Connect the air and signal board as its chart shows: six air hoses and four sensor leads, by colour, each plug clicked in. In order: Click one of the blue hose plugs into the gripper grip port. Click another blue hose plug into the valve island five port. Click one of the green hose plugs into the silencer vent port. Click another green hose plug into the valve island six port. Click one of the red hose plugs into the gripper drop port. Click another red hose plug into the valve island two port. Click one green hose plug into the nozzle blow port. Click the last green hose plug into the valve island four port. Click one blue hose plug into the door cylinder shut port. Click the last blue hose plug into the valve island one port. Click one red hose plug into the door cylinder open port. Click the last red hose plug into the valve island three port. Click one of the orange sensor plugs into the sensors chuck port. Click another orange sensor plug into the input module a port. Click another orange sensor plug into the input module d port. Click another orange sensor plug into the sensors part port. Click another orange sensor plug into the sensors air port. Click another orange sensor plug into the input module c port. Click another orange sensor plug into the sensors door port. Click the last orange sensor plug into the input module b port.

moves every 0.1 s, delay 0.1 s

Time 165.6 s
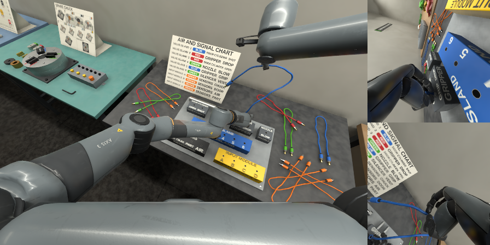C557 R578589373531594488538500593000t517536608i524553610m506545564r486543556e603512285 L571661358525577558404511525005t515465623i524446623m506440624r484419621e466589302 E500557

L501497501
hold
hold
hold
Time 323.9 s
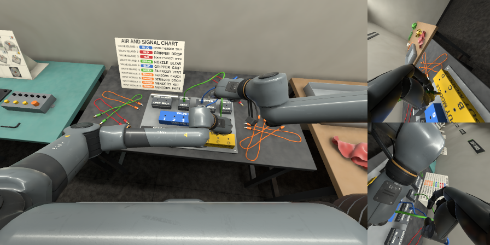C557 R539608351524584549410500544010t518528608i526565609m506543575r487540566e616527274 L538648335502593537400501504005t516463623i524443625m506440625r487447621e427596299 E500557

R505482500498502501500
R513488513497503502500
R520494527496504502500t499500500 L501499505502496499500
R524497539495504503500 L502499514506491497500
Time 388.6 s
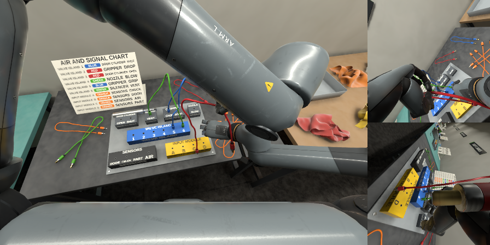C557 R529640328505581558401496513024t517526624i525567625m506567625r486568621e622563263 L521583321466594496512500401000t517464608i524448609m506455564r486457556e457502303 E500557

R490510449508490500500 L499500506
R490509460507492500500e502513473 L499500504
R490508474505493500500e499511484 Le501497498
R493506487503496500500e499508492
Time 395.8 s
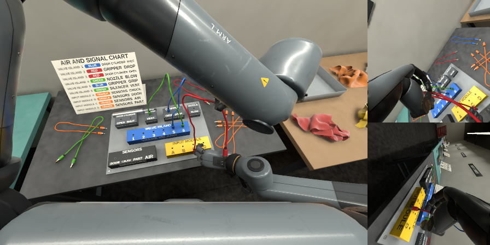C557 R522645307495573568400495498024t517526624i525567625m506567625r486568621e623572248 L520583323466594496512500401000t517464608i524448609m506455564r486457556e456502304 E500557

hold
hold
hold
hold
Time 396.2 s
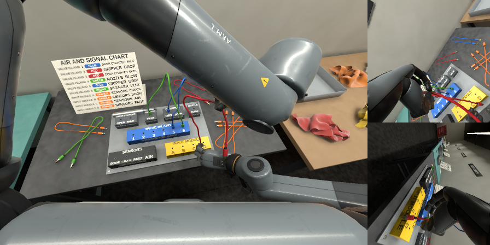C557 R522645307495573568400495498024t517526624i525567625m506567625r486568621e623572248 L520583323466594496512500401000t517464608i524448609m506455564r486457556e456502304 E500557

hold
hold
hold
hold
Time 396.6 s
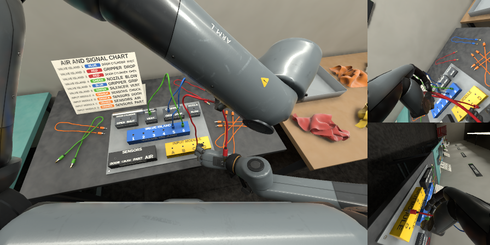C557 R522645307495573568400495498024t517526624i525567625m506567625r486568621e623572248 L520583323466594496512500401000t517464608i524448609m506455564r486457556e456502304 E500557

hold
hold
hold
R491507505495500497500
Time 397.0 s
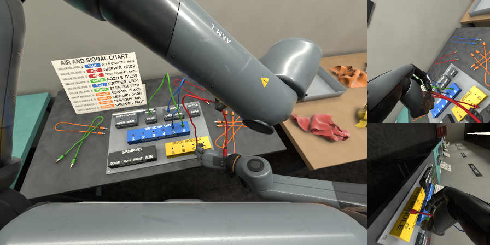C557 R522645307495573568400495498024t517526624i525567625m506567625r486568621e623572248 L520583323466594496512500401000t517464608i524448609m506455564r486457556e456502304 E500557

R484515509490500493500
R482519510489499490500
R483520509489499490500
R486516506490499491500
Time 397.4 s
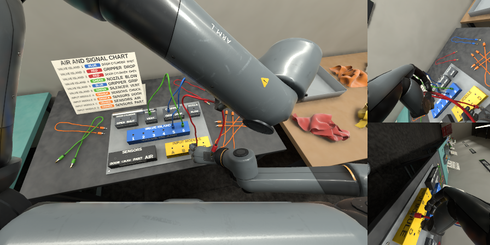C557 R516652310503581558400505497024t517526624i525567625m506567625r486568621e619574263 L520583323466594496512500401000t517464608i524448609m506455564r486457556e456502303 E500557

R490511503493500493500 L500499499
R495505501496500497500
hold
hold
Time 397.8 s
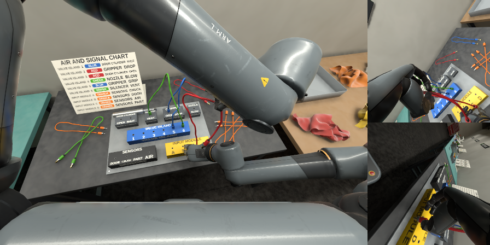C557 R513656312509586550401513495024t517526624i525567625m506567625r486568621e613576276 L520583324466594496512500401000t517464608i524448609m506455564r486457556e456502304 E500557

hold
hold
hold
R499500500
R499499501
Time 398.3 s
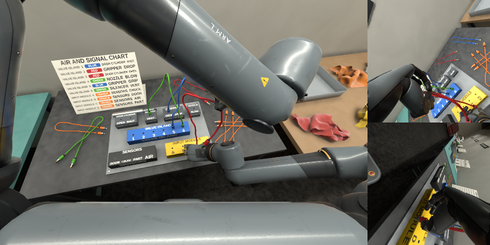C557 R513656312509586550401513495024t517526624i525567625m506567625r486568621e613576276 L520583324466594496512500401000t517464608i524448609m506455564r486457556e456502304 E500557

hold
hold
hold
hold
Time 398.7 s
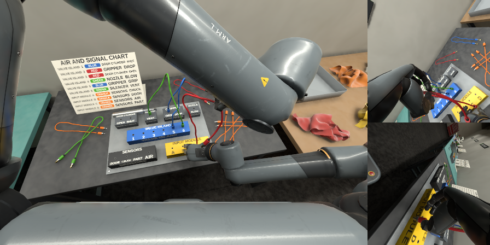C557 R513656312509586550401513495024t517526624i525567625m506567625r486568621e612576276 L520583324466594496512500401000t517464608i524448609m506455564r486457556e456502304 E500557

hold
hold
R501504503500501502500
R502508506500501505500
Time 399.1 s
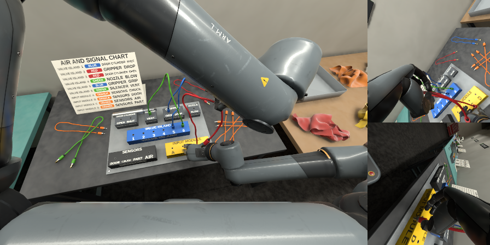C557 R513656312508586550401512496024t517526624i525567625m506567625r486568621e612576276 L520583324466594496512500401000t517464608i524448609m506455564r486457556e456502304 E500557

R503509507500501506500
R504509507500501506500
R504508505500501505500
R503506504500501503500
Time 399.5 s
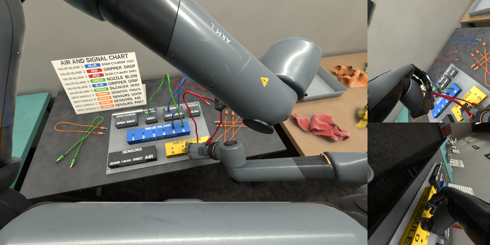C557 R514660315502586550400504497024t517526624i525567625m506567625r486568621e613578272 L520583324466594496512500401000t517464608i524448609m506455564r486457556e456502304 E500557

hold
R499501501501500501500
R499500500
R500500499500500500500
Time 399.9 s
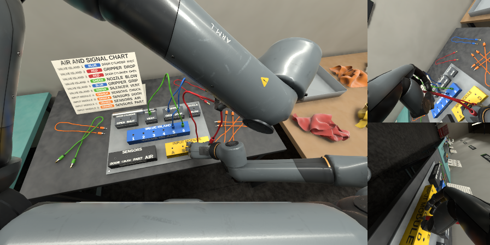C557 R514661316500586551400501498024t517526624i525567625m506567625r486568621e614580270 L520583324466594496512500401000t517464608i524448609m506455564r486457556e456502304 E500557

hold
hold
Rt500503500i500497500m500497500r500497500
Rt500506500i500495500m500495500r500495500
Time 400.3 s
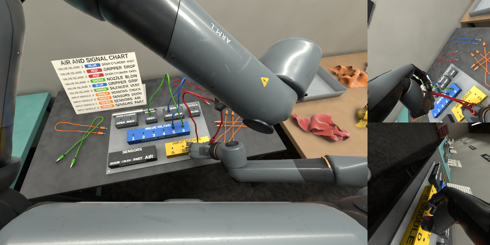C557 R514661316500586551400501498024t517526624i525567625m506567625r486568621e614580269 L520583324466594496512500401000t517464608i524448609m506455564r486457556e456502304 E500557

Rm500495500
Rt500505500i500495500m500495500r500495500
Rt500505500i500495500m500495500r500495500
Rt500505500i500495500m500495500r500495500
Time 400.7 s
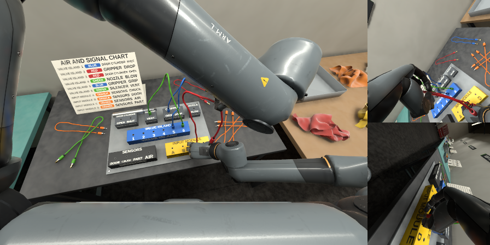C557 R514661316500586551400501498013t517532624i525562625m506561625r486562621e614580269 L520583324466594496512500401000t517464608i524448609m506455564r486457556e456502304 E500557

Rt500500499i499495500m500499500r500495500
Ri499494500m500500499r500495500
Ri499494500r500495500
Rt500508498i500497498m500496498r500495500
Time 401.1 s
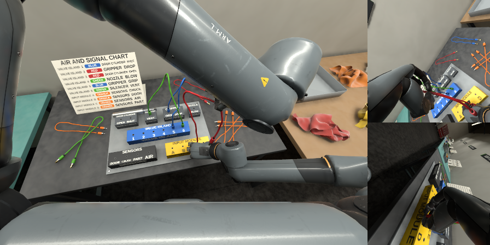C557 R514661316500586551400501498010t517532624i524556625m506560625r487556621e614580269 L520583324466594496512500401000t517464608i524448609m506455564r486457556e456502304 E500557

Rt502524492i499490495m500492497
Rt503530488i499488493m500490496
Rt503527489
Rm500489496
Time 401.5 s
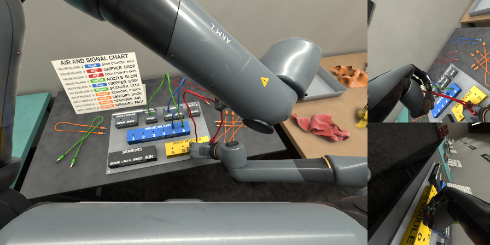C557 R514661316500586551400501498004t517536623i524553623m506560625r487552621e614580270 L520583324466594496512500401000t517464608i524448609m506455564r486457556e456502304 E500557

Rt504526489i499488495m500488495
Rm500487494
R500500501t504527488i499487494m500486493
Rt504530486i499485493m500485493
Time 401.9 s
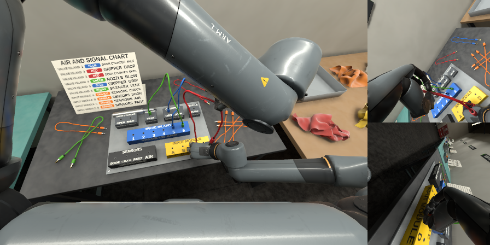C557 R514661316500586551400501498004t517537623i524553624m506561626r487552621e614580270 L520583324466594496512500401000t517464608i524448609m506455564r486457556e456502304 E500557

Rt505533483i499483491m500484492
hold
hold
Rm500483492
hold
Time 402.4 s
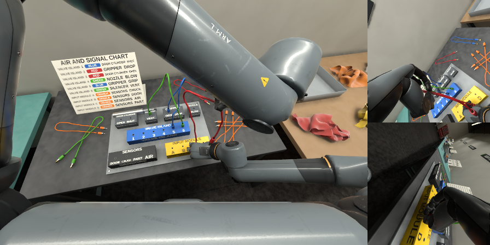C557 R514661316500586551400501498003t517538622i524554624m506561626r487552621e614580270 L520583324466594496512500401000t517464608i524448609m506455564r486457556e456502304 E500557

hold
Rt502517493i499491496m500491496
Rt500499500i500499500m500499500
Ri500501500m500501500r500501500
Rt500499500i500502500m500502500r500502500
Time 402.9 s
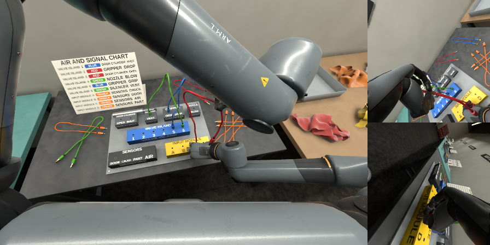C557 R514661316500586551400501498006t517536623i524554624m506562626r487552621e614580270 L520583324466594496512500401000t517464608i524448609m506455564r486457556e456502304 E500557

Rt500499500i500503500r500503500
Rt500498500i500503500m500502500r500504500
Rt500493500i501509501m500505499r499507499
Rt500492501i501511501m500504499r499512500
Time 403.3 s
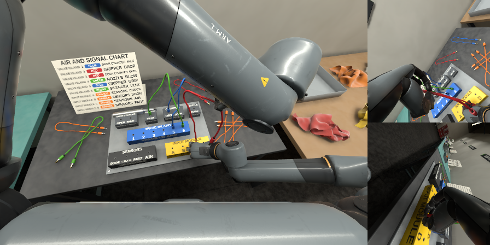C557 R514661316500586551400501498011t517534623i524557624m506564626r487555621e614580270 L520583324466594496512500401000t517464608i524448609m506455564r486457556e456502304 E500557

Rt500495501i501508501m500501499r499509500
Ri500502500
Rt500501500
Rt500501500i500499500
